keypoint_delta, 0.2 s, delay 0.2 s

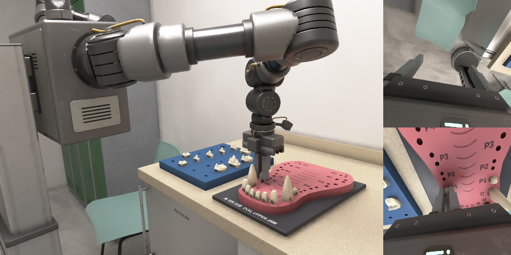R 185 339 811, 0 100 0, 60 0 -80, 11. L -360 132 1416, 0 100 0, 65 0 -76, 110. Base. Camera 400, -1 23 97, 100 5 0

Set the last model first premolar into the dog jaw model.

R500514500506500492493500510 L500500500 B500500500
